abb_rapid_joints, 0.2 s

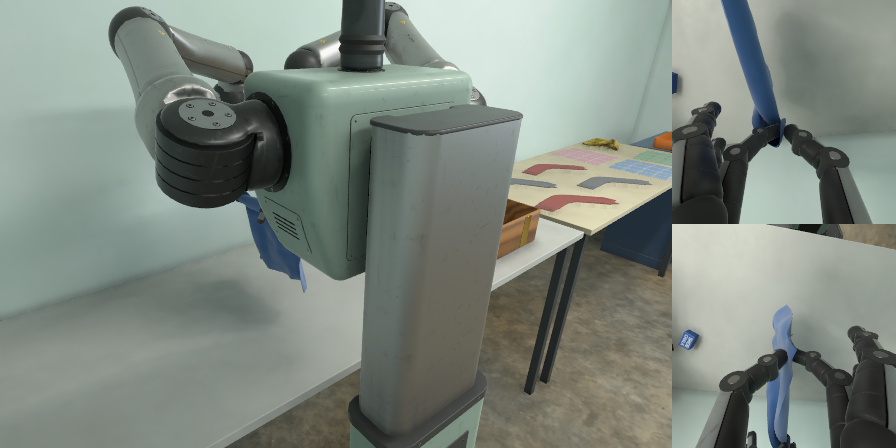R joints 118 26 -105 136 -70 16 96, 351 -83 292, 0 0 -100, -24 97 0, 0, tips 0 -4 144, 23 78 145, 0 13 146, -23 89 140. L joints 113 -2 -115 74 -71 29 67, 567 -40 289, 0 0 -100, 16 99 0, 0, tips 0 8 146, 23 -77 145, 0 -9 148, -23 -78 145. Torso joints 802. Base. Camera -447 450 684, 71 -58 -41, -63 -78 2
T_ROB_R: MoveAbsJ [118.3,25.5,-104.8,135.9,-70.1,15.8,96.2], vmax, fine, tool0;
T_ROB_R: g_MoveTo 0.0;
T_ROB_R: Set_thumb [0.0,-4.4,143.7];
T_ROB_R: Set_index [23.0,77.9,144.8];
T_ROB_R: Set_middle [0.0,13.2,145.9];
T_ROB_R: Set_ring [-23.0,88.9,140.1];
T_ROB_L: MoveAbsJ [112.5,-2.4,-114.9,73.9,-71.4,28.6,66.8], vmax, fine, tool0;
T_ROB_L: g_MoveTo 0.0;
T_ROB_L: Set_thumb [0.0,8.4,146.2];
T_ROB_L: Set_index [23.0,-77.3,145.4];
T_ROB_L: Set_middle [0.0,-8.9,147.8];
T_ROB_L: Set_ring [-23.0,-77.6,145.0];
Set_torso [801.6];
Set_base [0.0,0.0,0.0];

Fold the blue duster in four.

T_ROB_R: MoveAbsJ [120.3,26.4,-101.6,139.9,-70.4,18.7,108.9], vmax, fine, tool0;
T_ROB_R: Set_thumb [0.0,17.3,130.6];
T_ROB_R: Set_index [23.0,77.5,145.0];
T_ROB_R: Set_middle [0.0,-23.3,124.5];
T_ROB_R: Set_ring [-23.0,89.1,140.3];
T_ROB_L: MoveAbsJ [114.4,-6.7,-114.2,71.9,-71.8,31.4,76.1], vmax, fine, tool0;
T_ROB_L: Set_thumb [0.0,-19.9,129.5];
T_ROB_L: Set_index [23.0,-77.2,145.4];
T_ROB_L: Set_middle [0.0,31.7,121.2];
Set_torso [802.8];
Set_base [0.1,-0.1,0.0];
